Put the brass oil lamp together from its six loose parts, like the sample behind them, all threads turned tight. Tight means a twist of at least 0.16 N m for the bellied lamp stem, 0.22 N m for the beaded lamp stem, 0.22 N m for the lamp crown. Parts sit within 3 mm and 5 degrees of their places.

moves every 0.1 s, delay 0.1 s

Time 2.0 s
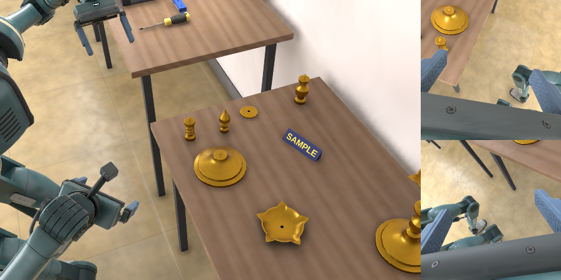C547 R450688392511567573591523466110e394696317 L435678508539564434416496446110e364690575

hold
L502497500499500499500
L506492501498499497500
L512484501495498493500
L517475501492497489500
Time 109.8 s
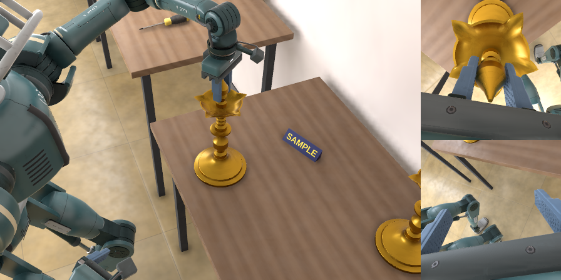C547 R467689347526567570582523448110e397696285 L510686467500600498438499421033e455643517

L500500500501559500500
L500500500500559501500e500502501
L500500500500559501500
L500500500500559501500
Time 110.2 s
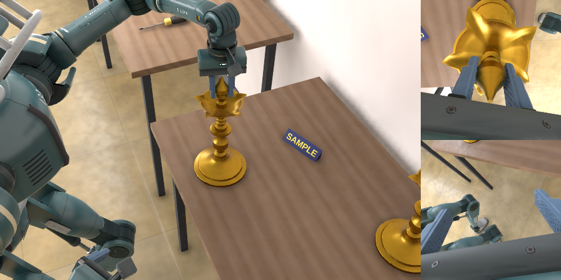C547 R467688347526567570582523448110e397696285 L509686467500600499400500499033e456645517

L500500500501559501500
L500500500501559501500
L501500500501559502500
L501500500502559502500
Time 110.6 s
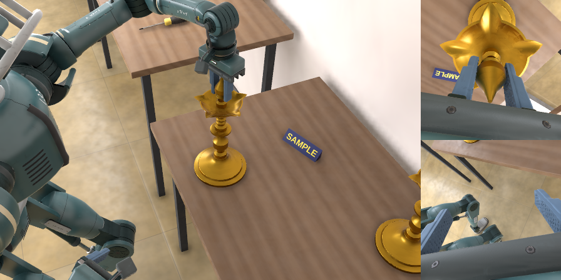C547 R467688347526567570582523448110e397696285 L509686467501600498437502578033e456648518

L501500500502559501500e502502498
L501500500501555500500
L501500500501533500500
L501500499501512500500
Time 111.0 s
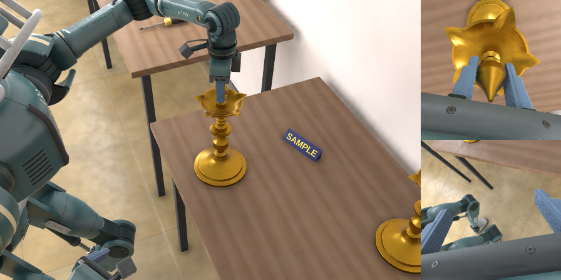C547 R467688347526567570582523448110e397696285 L509686468500600498519502598033e457650518

hold
hold
L501500499501475499510
L501500499501450499508e498492499
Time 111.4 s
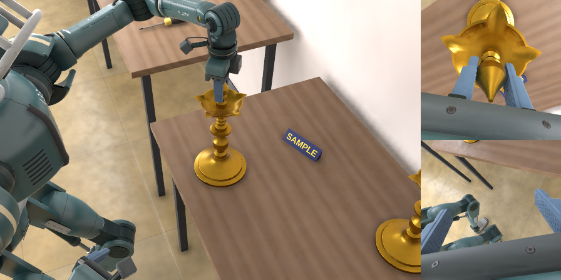C547 R467688347526567570582523448110e397696285 L509686468500600498529502596033e457650518

L501500500500441499500
L500499501500441499500
L500500501500441500500
L500500500500441500500
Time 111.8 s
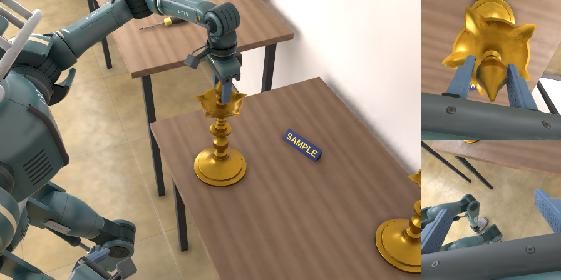C547 R467688347526567570582523448110e397696285 L509686467500600499450501587041e456648517

L500500500500441499500e498494500
L500500500500441499500
L499500500499441499500
L500500500499441499500e498495500
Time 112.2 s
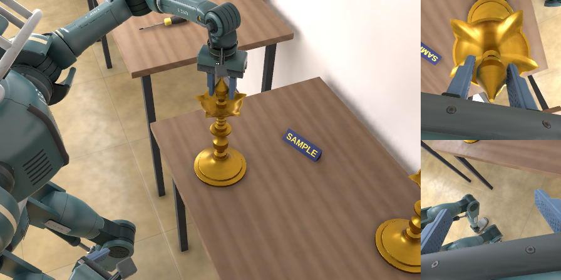C547 R467688347526567570582523448110e397696285 L509686467500600499401500515041e456646517

L500500500500441499500
L500500500500441499500
L500500500500441499500e497492499
L500500500500441499500
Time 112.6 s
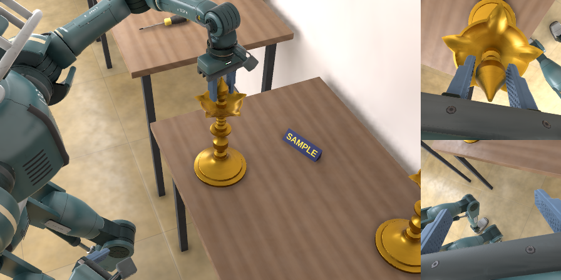C547 R467688347526567570582523448110e397696285 L509686467500600499426499432041e455644517

L500499500500441499500
L500500500500441500500
L500500500500442499500e497491498
L500500500500442499500
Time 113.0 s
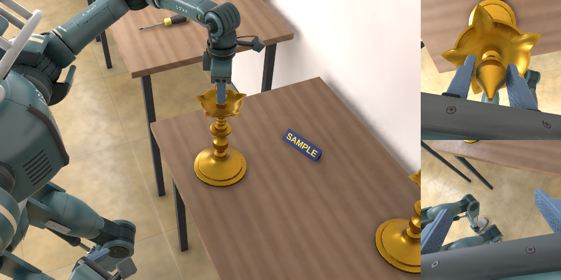C547 R467688347526567570582523448110e397696285 L509686467500600499507499400041e454641516

L499500500500441499500
L500501500500441499500
L500500501500441499500e497491498
L500499501500441499500
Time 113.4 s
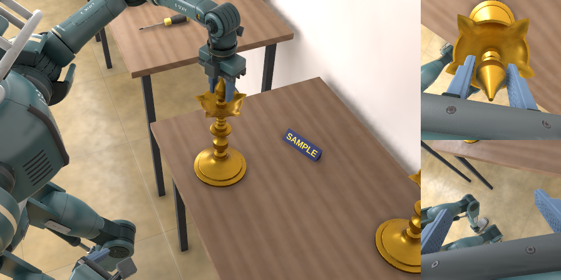C547 R467688347526567570582523448110e397696285 L509686467500600499582500443041e453638516

L500500500500442499500
L500501500500450499460
L500500500500490500500
L500499499500535501500e501503501
